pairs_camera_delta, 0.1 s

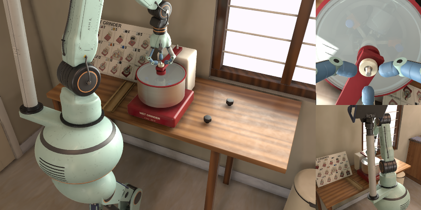R 14 -192 1432, 3 78 63, -87 -29 41, 34, tips 0 -26 132, 22 12 132, -22 12 132. Base. Camera 979, -2 -79 -61

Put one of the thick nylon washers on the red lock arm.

position x=+0 y=-37 z=+16 grip=+4 thumb thumb_x=+0 thumb_y=-1 thumb_z=+0 index index_x=+2 index_y=+1 index_z=+0 middle middle_x=-1 middle_y=+1 middle_z=+0 | base forward=+0 left=+0 turn_left=+0.0
